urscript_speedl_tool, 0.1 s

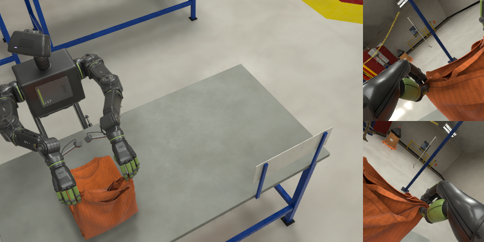R -411 1353 752, 22 90 -38, 44 -44 -78, 2, tips 13 41 122, 21 58 125, 3 58 125, -12 53 122, -28 55 109. L -231 1356 856, 19 90 -39, -40 43 81, 0, tips 19 -42 122, 21 -59 126, 4 -56 125, -13 -51 122, -28 -53 109. Base. Camera 1721, -1 77 64, 100 1 0

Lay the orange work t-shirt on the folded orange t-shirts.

speedl(in_tool([-0.003, -0.025, 0.007, 0.00, 0.00, 0.00]), a=5) # right
rq_move(255) # right
set_thumb([0.000, 0.000, 0.000]) # right
set_index([0.000, 0.000, 0.000]) # right
set_middle([0.000, 0.000, 0.000]) # right
set_ring([0.000, 0.000, 0.000]) # right
set_little([0.000, 0.000, 0.000]) # right
speedl(in_tool([-0.008, 0.022, 0.016, 0.00, 0.00, 0.00]), a=5) # left
rq_move(255) # left
set_thumb([0.000, 0.000, 0.000]) # left
set_index([0.000, 0.000, 0.000]) # left
set_middle([0.000, 0.000, 0.000]) # left
set_ring([0.000, 0.000, 0.000]) # left
set_little([0.000, 0.000, 0.000]) # left
set_base([0.000, 0.000, 0.00])
